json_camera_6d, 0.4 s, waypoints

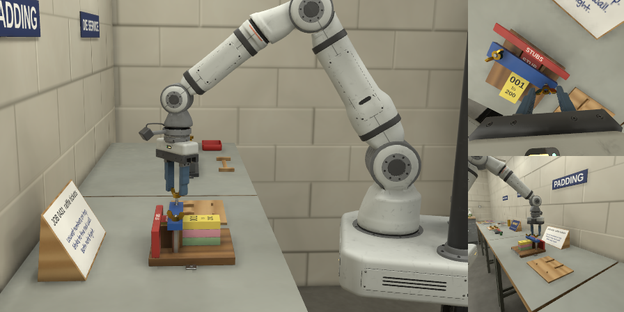R -142 80 1390, -3 98 20, -70 -16 70, 43. Base. Camera 502, 1 -98 -20
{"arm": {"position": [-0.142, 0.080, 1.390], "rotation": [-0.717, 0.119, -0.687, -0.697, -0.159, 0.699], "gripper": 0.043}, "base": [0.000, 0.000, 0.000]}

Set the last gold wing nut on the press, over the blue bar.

{"arm": {"position": [-0.143, 0.089, 1.392], "rotation": [-0.720, 0.121, -0.683, -0.693, -0.163, 0.702], "gripper": 0.033}, "base": [0.000, 0.000, 0.000]}
